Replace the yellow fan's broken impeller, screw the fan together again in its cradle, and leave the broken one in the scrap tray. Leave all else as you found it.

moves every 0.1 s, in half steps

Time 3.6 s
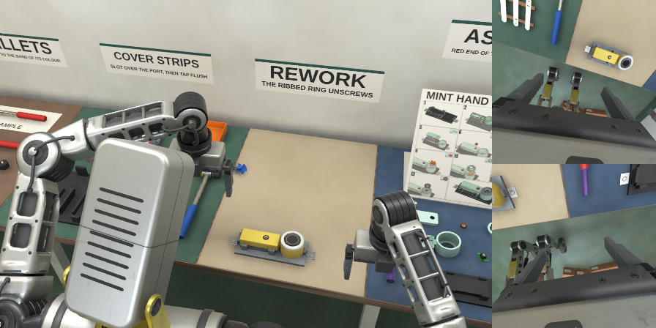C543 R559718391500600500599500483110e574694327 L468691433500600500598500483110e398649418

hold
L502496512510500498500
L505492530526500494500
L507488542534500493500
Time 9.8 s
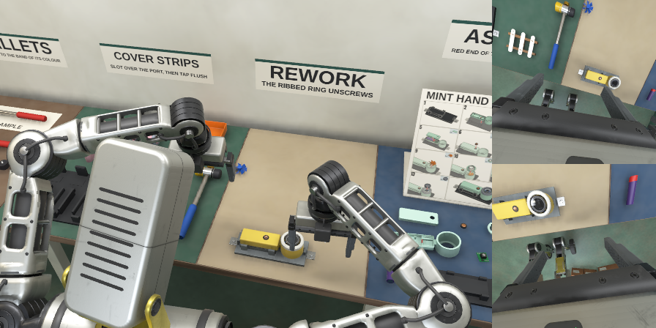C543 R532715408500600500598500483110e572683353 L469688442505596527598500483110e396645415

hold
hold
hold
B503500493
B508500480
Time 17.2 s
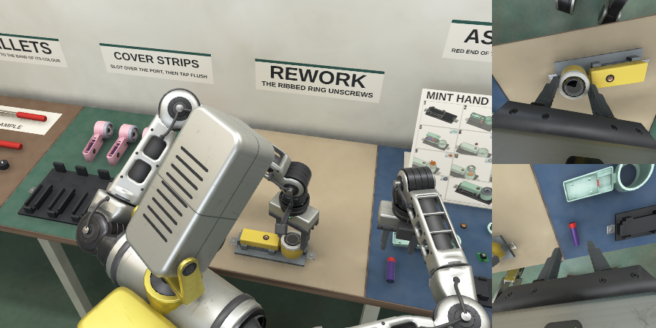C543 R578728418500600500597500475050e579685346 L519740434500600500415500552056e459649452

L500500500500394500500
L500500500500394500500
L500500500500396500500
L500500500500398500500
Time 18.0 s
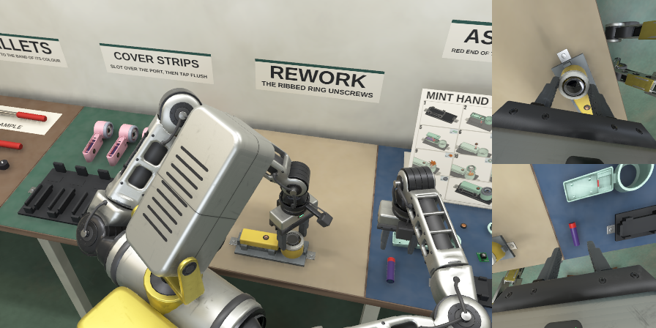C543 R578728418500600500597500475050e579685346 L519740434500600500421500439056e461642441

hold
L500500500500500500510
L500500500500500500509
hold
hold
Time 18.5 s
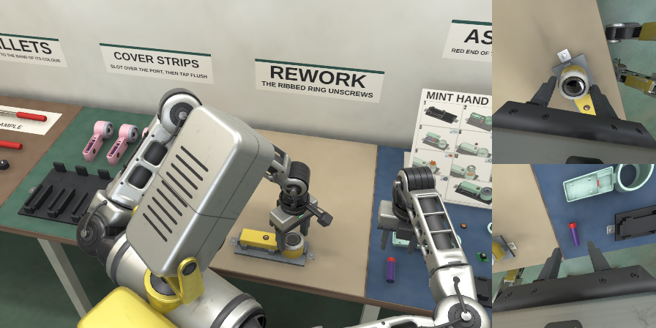C543 R578728418500600500597500475050e579685346 L519740434500600500421500439065e461642441

L500500500500506500500
L500500500500528500500
L500500500500556500500
L500500500500582500500
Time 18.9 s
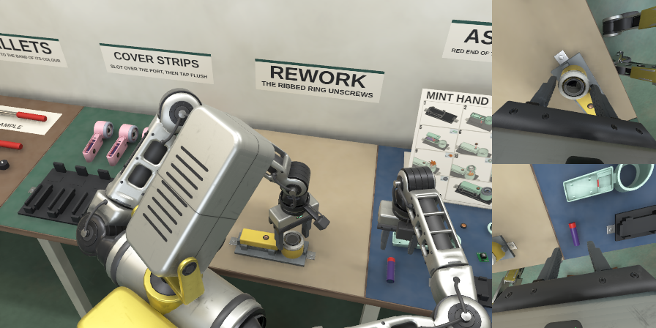C543 R578728418500600500597500475050e579685346 L519740434500600500410500457065e461643444

L500500500500602500500
L500500500500610500500
L500502500500608500500
L500502500500592500500
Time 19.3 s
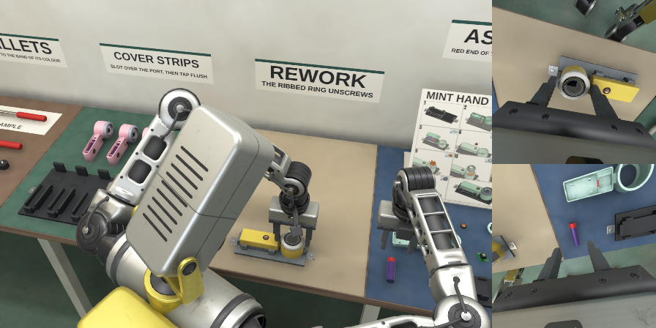C543 R578728418500600500597500475050e579685346 L519740434500600500406500534065e459649451

L500500500500570500500
L500500500500540500500
L500500500
hold
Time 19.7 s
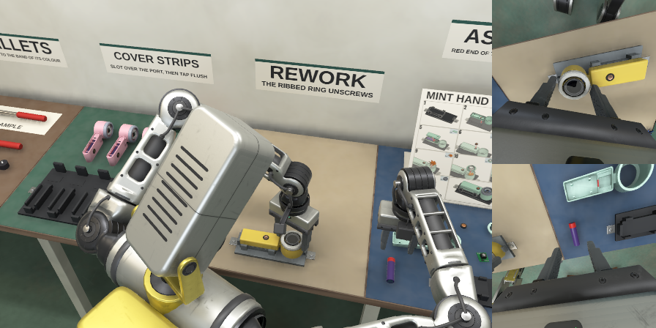C543 R578728418500600500597500475050e579685346 L519740434500600500422500563065e458652454

hold
L500500500500500500486
hold
hold
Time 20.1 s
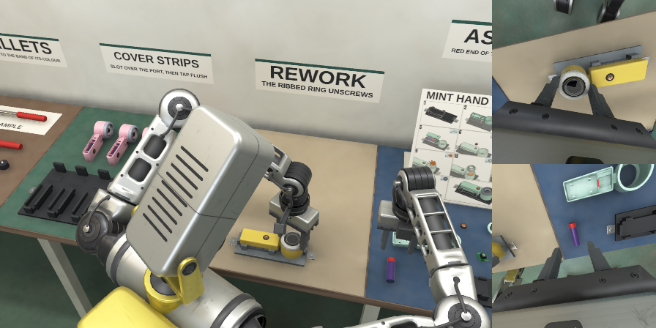C543 R578728418500600500597500475050e579685346 L519740434500600500422500563056e458652454

hold
L500500500500484500500
L500500500500458500492
L500500500500430500500
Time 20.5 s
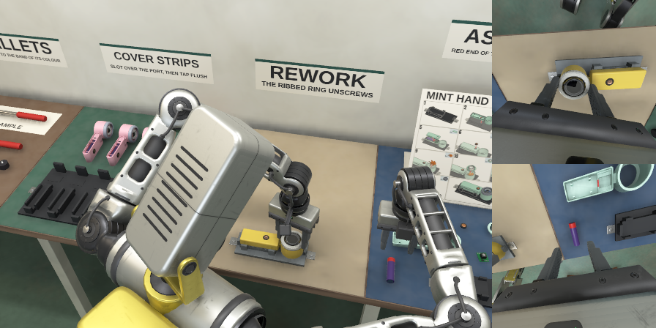C543 R578728418500600500597500475050e579685346 L519740434500600500411500545056e459651453

L500500500500406500500
L500500500500394500500
L500500500500390500500e508470460
L500500500500400500500
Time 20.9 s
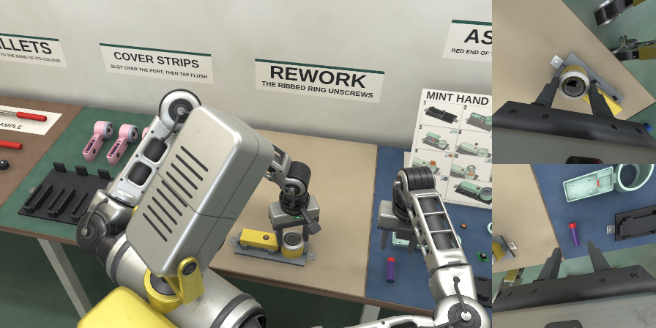C543 R578728418500600500597500475050e579685346 L519740434500600500405500470056e460645447

L500500500500416500500
L500494500500444500500
L500482500500476500500
L500474500500494500500
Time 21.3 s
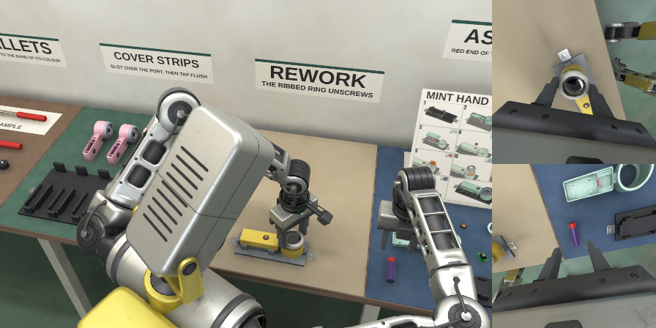C543 R578728418500600500597500475050e579685346 L519738434500600500420500440056e460642442

L500474500
L500482500
hold
L500498500
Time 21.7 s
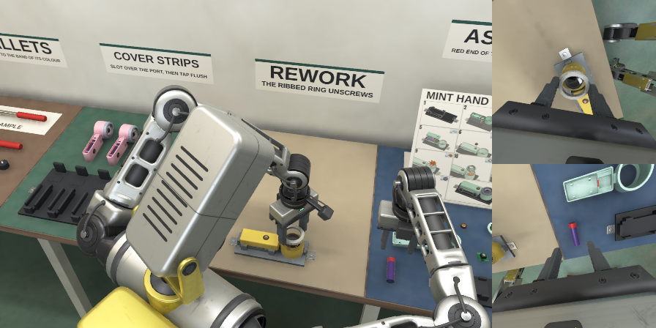C543 R578728418500600500597500475050e579685346 L519734434500600500420500439056e459640441

hold
hold
R475502507500492500500 L487500522
R446504514500484500500e496492517 L474498544500502500500e469504536
R417506523500476500500 L460498569500504500500e448516565
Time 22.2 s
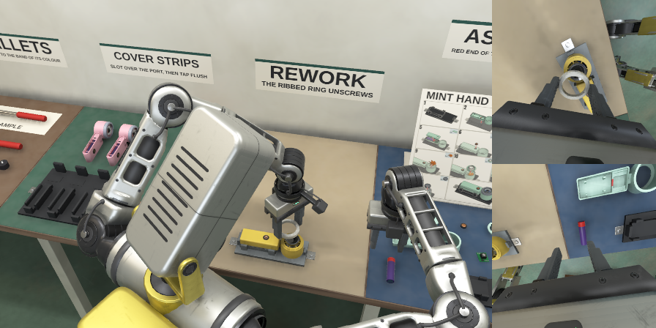C543 R570729420500600500599500483050e578684348 L515734440500600500420500440056e456640445

R402506529500470500500 L450498583500504500500e431530584
R394510530500466500500 L445498592500504500500e421542586
R393510528500466500500 L445502592e422550577
R393508528500466500500 L453520580500502500500e434562568
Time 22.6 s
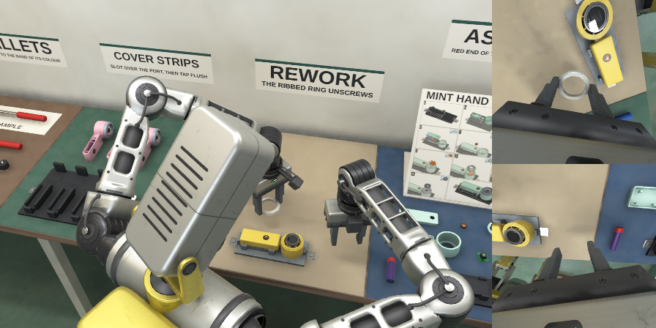C543 R547731426500600500600500508050e576684358 L504734459500600500418500442056e439649463

R394508530500468500500 L461542566e452564555
R394508530499468503500 L476564539501502502500e479564540
R399508528499468503500 L492572514e504556526
R419506522500474500500 L501560502
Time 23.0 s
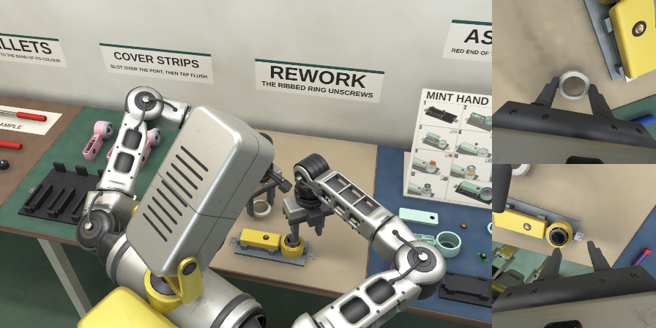C543 R525732432500600500595500531050e569684373 L500747466499600499418499443056e434662472

R440506516500482500500 L502538499
R467502508501490502500 L501518497
L499506498502500499514
R500500500
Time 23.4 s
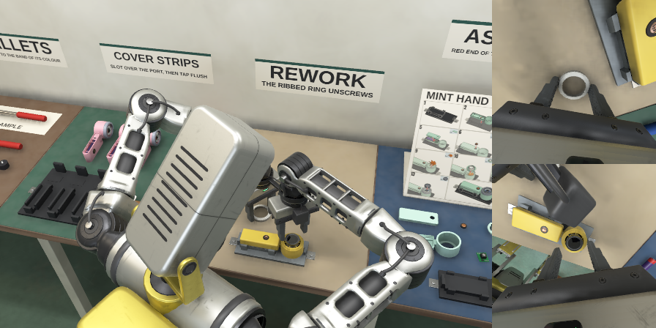C543 R519733434500600500593500537050e565684379 L500751466500600501418500443070e435665473

R502502499500500500500
R500500500
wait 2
L500498500
L500486500
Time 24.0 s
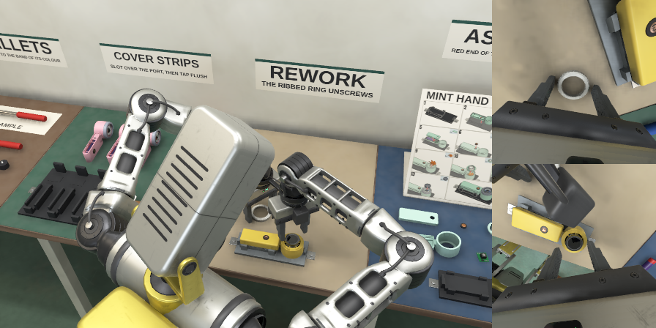C543 R519733434500600500593500537050e565684379 L500751466500600500418500443070e435665473

L500476500
L502472499
L502474499
hold
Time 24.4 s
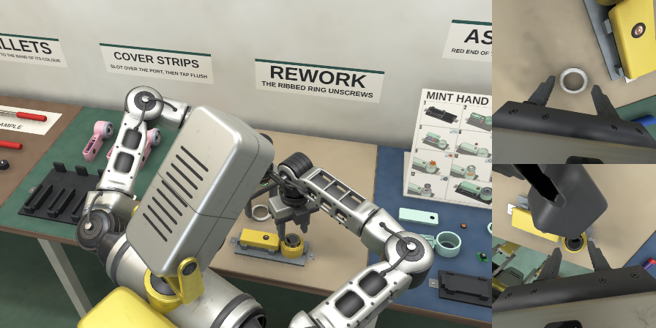C543 R519733434500600500593500537050e565684379 L500746466500600501418500443070e434662472

L500496500
hold
hold
R501514502
R501528502
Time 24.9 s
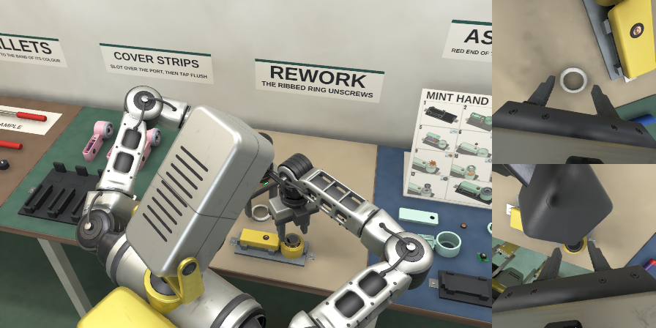C543 R519734434500600500593500537050e565684379 L500745466500600500418500443070e434662472

R501532502
R500528500
R500516500
R500506500
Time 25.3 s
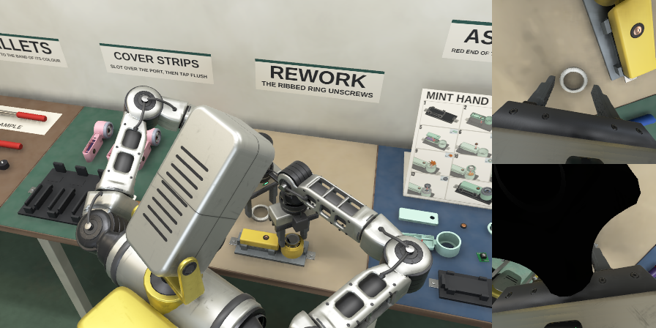C543 R519739434500600500593500537050e565687379 L500745466500600500418500443070e434662472

hold
R500500500500500500481
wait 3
R500500500500500500494
hold
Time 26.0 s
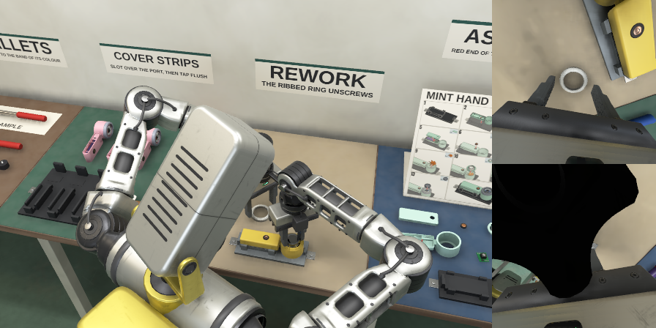C543 R519739434500600500593500537035e565687379 L500745466500600500418500443070e434662472

R500488500
R500466500
R517456494500504500500
R547460484500512500500
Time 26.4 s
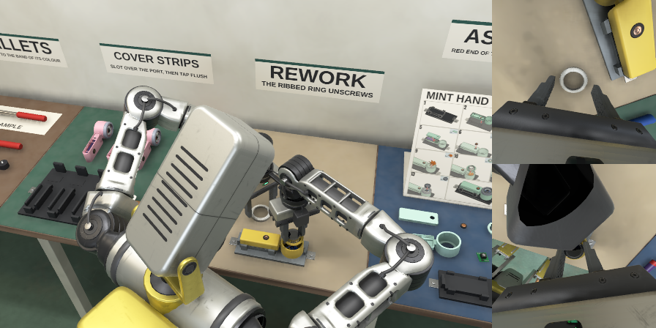C543 R520734434500600500593500536035e566684378 L500745466500600500418500443070e434662472

R576474475500520500500
R591490470500526500500
R597498467500526500500
R597502467500526500500
